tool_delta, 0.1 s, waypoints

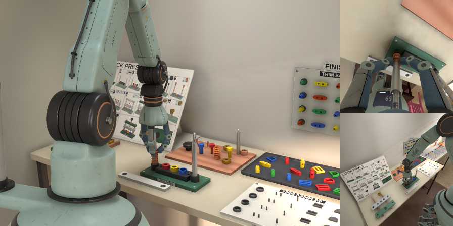R -66 529 1305, -2 100 -2, 77 0 -64, 17, tips 0 -17 147, 15 9 146, -14 8 147. Base. Camera 610, -1 30 95, 100 3 0

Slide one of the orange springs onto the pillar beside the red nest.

R500500500500500500486t500501500i499500500m501500500 B500500500
